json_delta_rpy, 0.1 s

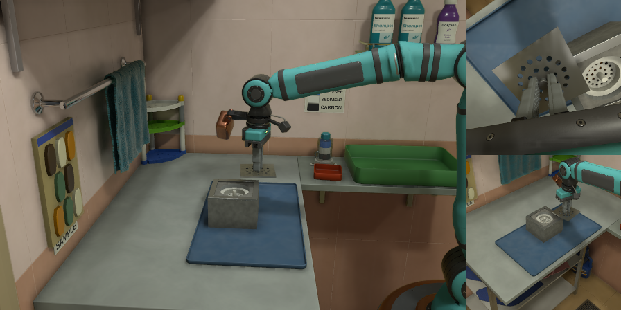R 674 -109 131, 0 0 -100, 25 97 0, 13. Camera 642 1144 607, 8 -94 -33, -100 -8 0

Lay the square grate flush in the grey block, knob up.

{"arm": {"position": {"x": 11.8, "y": 16.6, "z": -0.7}, "rotation": {"roll": -0.1, "pitch": 0.0, "yaw": -0.8}, "grip": 0.00}}
